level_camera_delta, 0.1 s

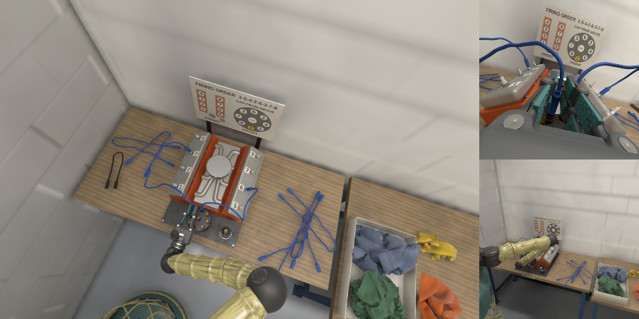R -145 1080 221, 31 -1 95, 95 1 -31, 15. Base. Camera 1303, 6 91 40, 100 -6 0

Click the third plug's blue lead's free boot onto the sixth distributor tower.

R500509499499500501485 B500500500
